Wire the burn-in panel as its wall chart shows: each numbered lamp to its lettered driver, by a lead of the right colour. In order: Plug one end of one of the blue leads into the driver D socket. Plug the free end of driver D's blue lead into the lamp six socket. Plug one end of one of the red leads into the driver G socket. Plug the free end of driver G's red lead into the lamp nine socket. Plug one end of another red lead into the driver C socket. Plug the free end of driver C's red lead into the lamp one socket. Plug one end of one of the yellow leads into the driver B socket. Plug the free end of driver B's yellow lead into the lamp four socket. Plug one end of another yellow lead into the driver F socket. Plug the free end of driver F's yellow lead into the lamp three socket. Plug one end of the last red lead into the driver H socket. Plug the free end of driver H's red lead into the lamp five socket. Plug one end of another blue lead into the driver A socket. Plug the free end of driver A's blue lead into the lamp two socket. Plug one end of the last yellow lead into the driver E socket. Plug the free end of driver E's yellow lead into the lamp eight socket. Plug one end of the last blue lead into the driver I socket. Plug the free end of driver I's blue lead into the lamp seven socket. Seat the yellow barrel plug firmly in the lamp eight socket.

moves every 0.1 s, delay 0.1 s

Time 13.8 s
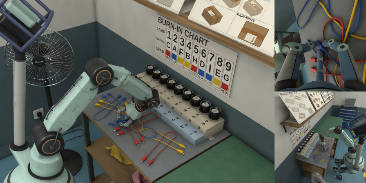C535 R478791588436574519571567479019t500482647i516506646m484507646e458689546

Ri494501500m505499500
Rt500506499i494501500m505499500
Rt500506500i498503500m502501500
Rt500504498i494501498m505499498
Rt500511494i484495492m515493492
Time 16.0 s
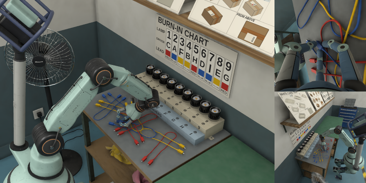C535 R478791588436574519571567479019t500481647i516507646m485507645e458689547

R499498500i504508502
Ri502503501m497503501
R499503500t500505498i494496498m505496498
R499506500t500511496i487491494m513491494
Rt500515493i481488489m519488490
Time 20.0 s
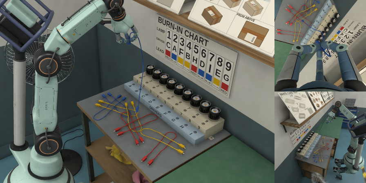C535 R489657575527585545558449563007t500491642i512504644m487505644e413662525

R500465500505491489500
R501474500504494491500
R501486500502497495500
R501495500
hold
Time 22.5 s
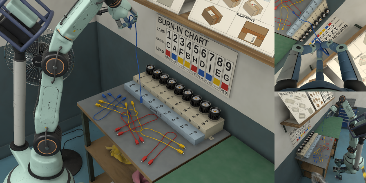C535 R490642575534578553542437565007t500491642i512504644m487505644e418663526

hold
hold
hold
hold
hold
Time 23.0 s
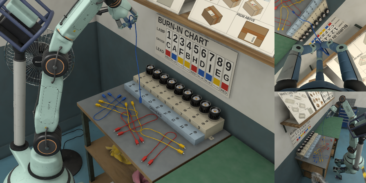C535 R490642575534578553542437565007t500491642i512504644m487505644e418663526

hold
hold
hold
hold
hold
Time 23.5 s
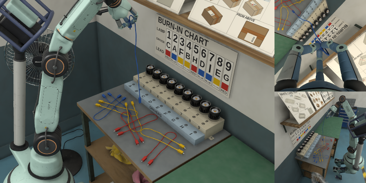C535 R490642575534578553542437565007t500491642i512504644m487505644e418663526

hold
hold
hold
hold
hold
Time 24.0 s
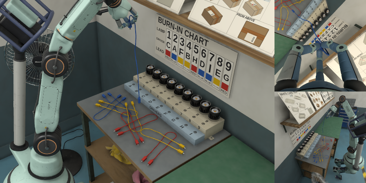C535 R490642575534578553542437565007t500491642i512504644m487505644e418663526

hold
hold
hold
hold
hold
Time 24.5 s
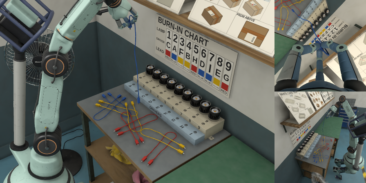C535 R490642575534578553542437565007t500491642i512504644m487505644e418663526

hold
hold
Rt500510495
hold
hold
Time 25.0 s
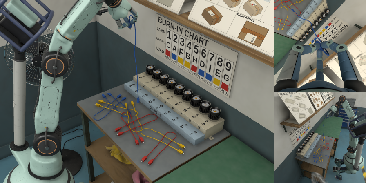C535 R490642575534578553542437565007t500491643i512504644m487505644e418663526

hold
R502500494499505502500
R505501488498511504500
R506501486498514505500
R506502485497514505500
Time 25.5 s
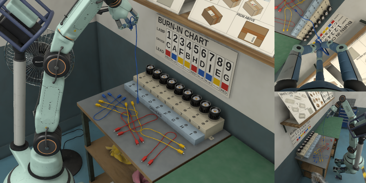C535 R491643571537580547553440560007t500491643i512504644m487505644e421664526

R508504479497515505500
R511506474497517505500
R512509471496517506500
R512512471496517506500
R512515471496517506500
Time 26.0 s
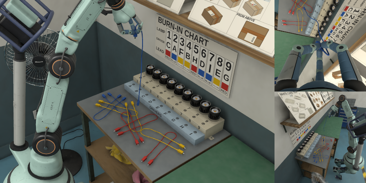C535 R497647556540587530575450543007t500491643i512504644m487505644e425665526

R511517472496517505500
R512519472496517505500
R512522471496517506500
R512525471496517506500
R512527471496517505500
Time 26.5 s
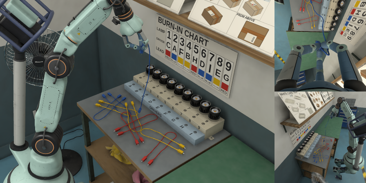C535 R504659540537592512590462519007t500491643i512504644m487505644e422664525

R512529471497515504500
R511530473497511504500
R507526483498506502500
R502521494
R499514500
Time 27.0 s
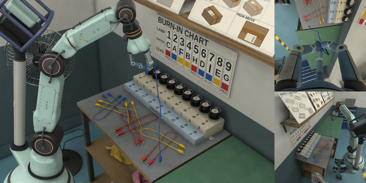C535 R508673529533594503594467505007t500491643i512504644m487505644e416663525

R499510501
R500508500
R500508500
R500507500
R500508500
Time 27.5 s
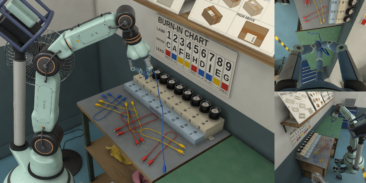C535 R508678529533594502594467505007t500491643i512504644m487505644e412662525

R500508500
R500508500
R500508501
R500507501
R499504500
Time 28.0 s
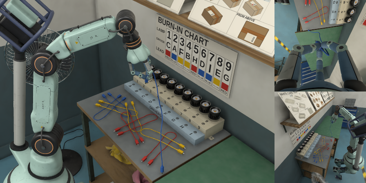C535 R508682529533594502594467505007t500491643i512504644m487505644e410662525

hold
R500500500
hold
hold
R502503511t500511493i481491488
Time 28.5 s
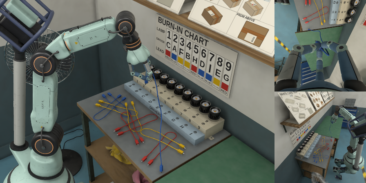C535 R508683529533594502594467505007t500491643i512504644m487505644e410662525

R503507524
R504512535
R505515540
R506518542
R506521544
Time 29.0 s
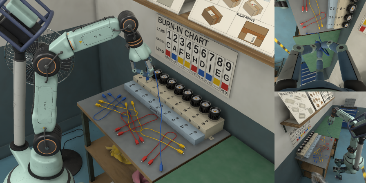C535 R511689547533594502594467505007t500491642i512504644m487505644e412662524

R505524545500500499500
R505526544501500498500
R505527542501499496500
R505528540501499495500
R504529539501500495500
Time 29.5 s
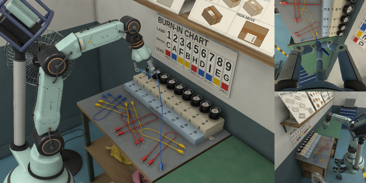C535 R514704571538593502592462505007t500491642i512504644m487505644e417663526

R504530539501500496500
R504531538501500496500
R505533536501500495500
R504535536501499495500
R504535535501499495500
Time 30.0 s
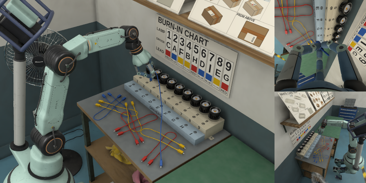C535 R516721592545589502589455505007t500491642i512504644m487505644e423666532

R504536534501500495500
R504537532501500496500
R503538531501500496500
R503538530501500495500
R503540530500499495500
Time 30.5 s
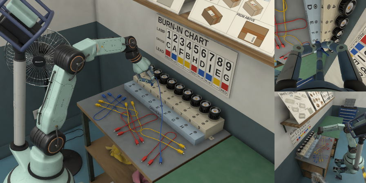C535 R519742610552585503585447504007t500491642i512504644m487505644e430671543

R503541528500499495500
R503542526501500495500
R503542524501500495500
R502539521501499495500
R501533516501499496500
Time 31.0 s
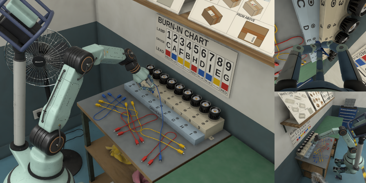C535 R520764624560580504580440504007t500491642i512504644m487505644e437680556

R501527511500500496500
R501520508500500497500
R500510504
R500502501
R500500500
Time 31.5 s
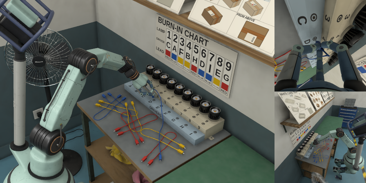C535 R521773628563578504578437504007t500491642i512504644m488505644e439684561

hold
R501500500
R504500499500500498500
R506501498499500497500
R504504499
R502506500t500510495i480492488m521492488
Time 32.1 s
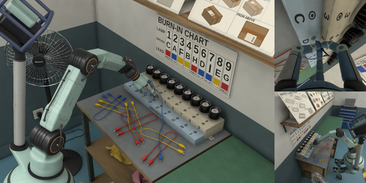C535 R523773627565576503576435505007t500491642i512504644m488505644e440685562

R501505500
R500503500
hold
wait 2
R499501500
R499502499499500500500
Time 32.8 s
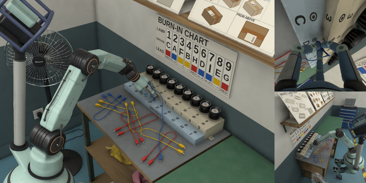C535 R523775627565576503576435505007t500491643i512504644m488505644e440685562

R499503499
R500503500
R500504500
R500505500i480491487
Rt500509494
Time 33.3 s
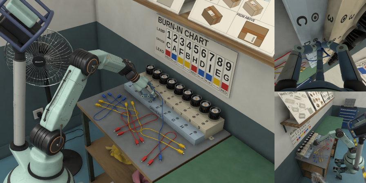C535 R522776627565576503576435505007t500492643i512505644m488506644e440685563

R501504500
hold
hold
R501501500t500508495
R501498500i479491487m520490487
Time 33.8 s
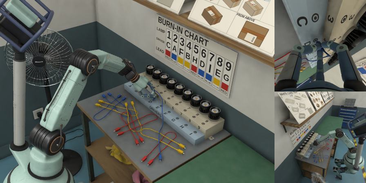C535 R522776627565576503576435505006t500493642i512505644m488506644e440685563

R501496500
R500495500m520491487
hold
R500499500
Rm521492487
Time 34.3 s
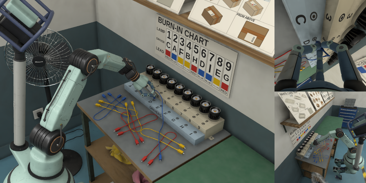C535 R522774627565576502576435505007t500492642i512504644m488505644e440685562

hold
R500501500500500499500
R500504499499500494500
R499506500499500489500
R499506501499500492500i479492487
R500505500
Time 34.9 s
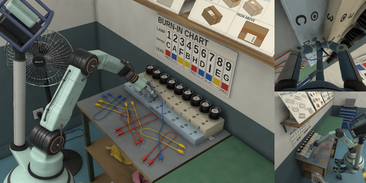C535 R522776627572569502569428506007t500492642i512504644m488505644e439686564

R500504499500500499500
R500505500
R501505500t500508496
hold
hold
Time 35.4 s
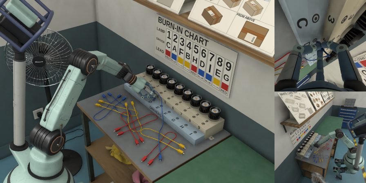C535 R522776627574568502567426506006t500493642i512505644m488506644e439686564

hold
R501502500
R501501499500500501500
R502500499502500505500
R502499499503500509500
R502498499505500512500
